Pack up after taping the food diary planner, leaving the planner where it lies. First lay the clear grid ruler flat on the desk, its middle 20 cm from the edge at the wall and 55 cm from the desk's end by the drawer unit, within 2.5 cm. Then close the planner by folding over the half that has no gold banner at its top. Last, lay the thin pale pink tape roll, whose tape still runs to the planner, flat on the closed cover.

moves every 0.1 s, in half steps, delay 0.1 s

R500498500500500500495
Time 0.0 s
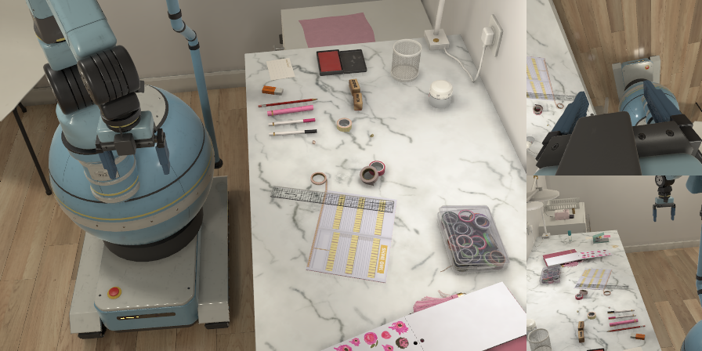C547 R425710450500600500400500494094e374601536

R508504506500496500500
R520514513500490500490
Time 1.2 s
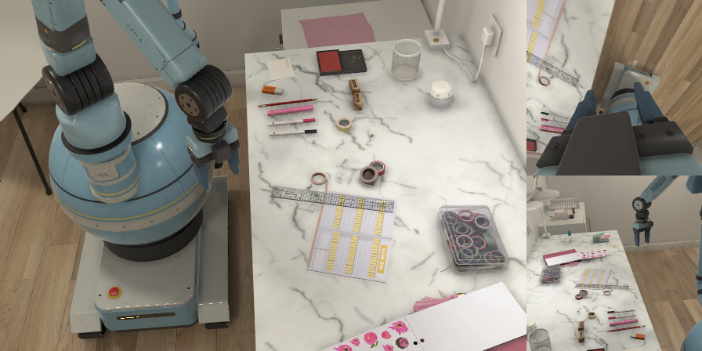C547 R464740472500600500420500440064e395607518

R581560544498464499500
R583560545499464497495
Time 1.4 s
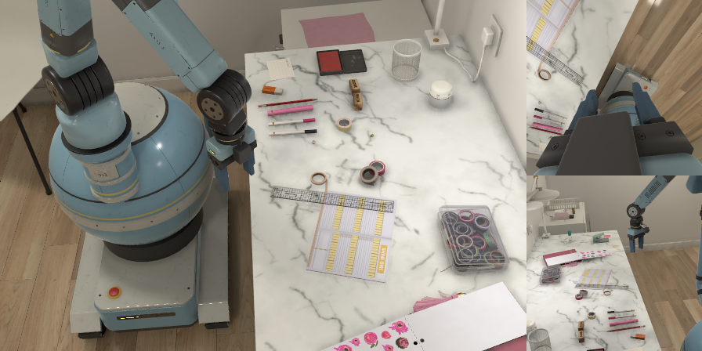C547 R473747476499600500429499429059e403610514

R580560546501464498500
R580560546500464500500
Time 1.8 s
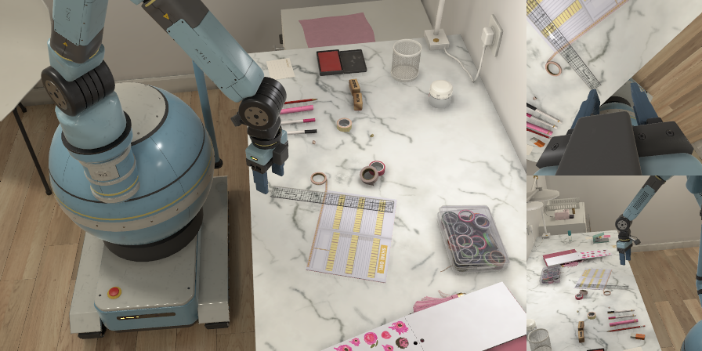C547 R490760486499600500451500413054e419619507

R579560543501466498500
R578558542500466500500
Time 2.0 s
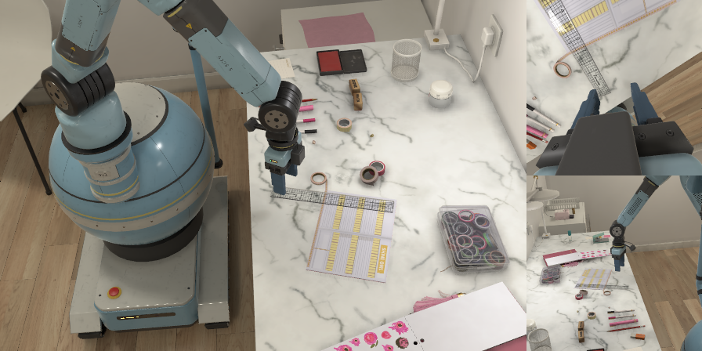C547 R498767490500600500462500407054e427624505

R565548537500472500500
R547534527499480497500
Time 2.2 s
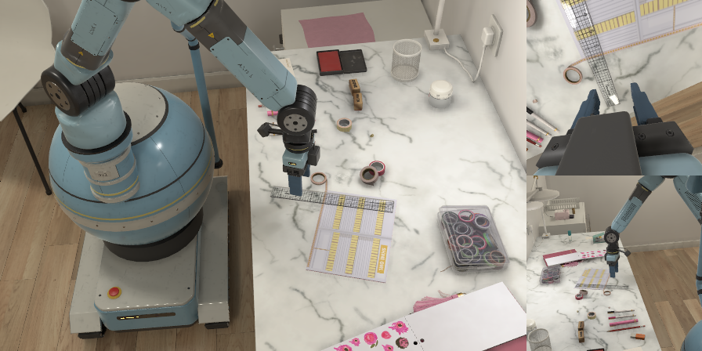C547 R506773495499600500473500404054e434630503

R529518515499488497500
hold
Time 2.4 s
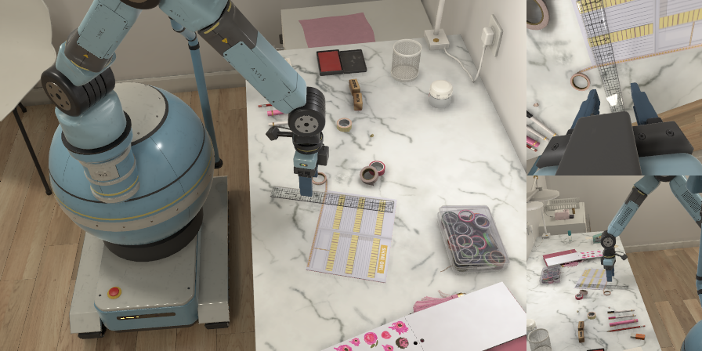C547 R509775496500600500478500403054e437632503

hold
R499498502500500500500
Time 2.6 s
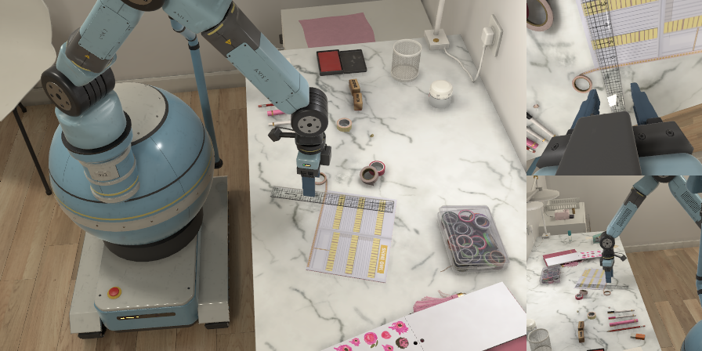C547 R509776496500600500478500402054e438632503

R499498502
R500500500
R506514502
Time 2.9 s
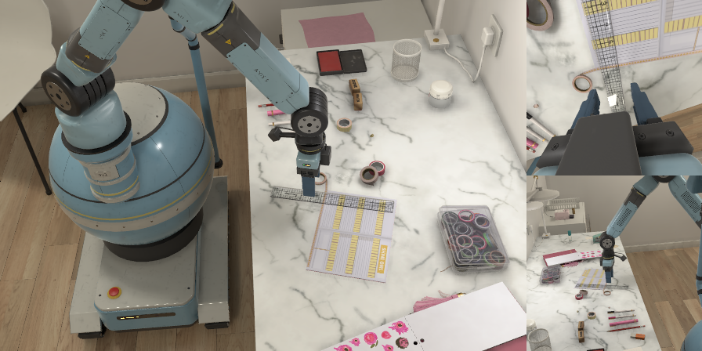C547 R509776497500600500478500402054e438632503

R511530505
R511544505
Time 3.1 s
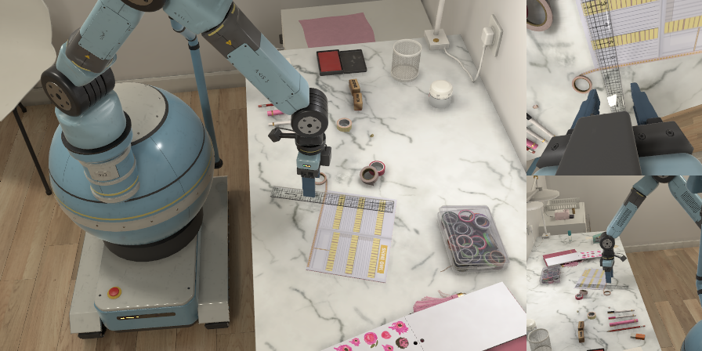C547 R510778497500600500478500402054e440634503

R507546503
R504538502
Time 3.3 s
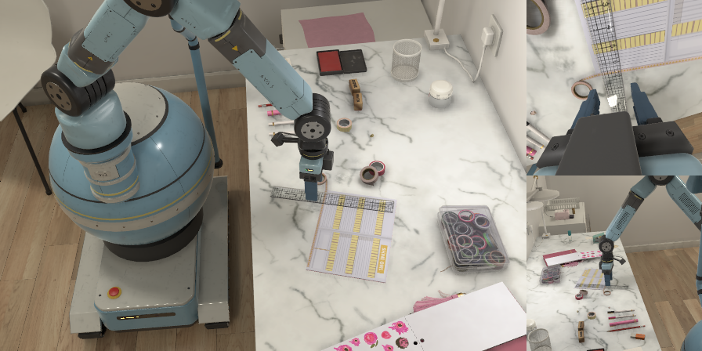C547 R511783497500600500478500402054e444637502

R502522501
R500510500
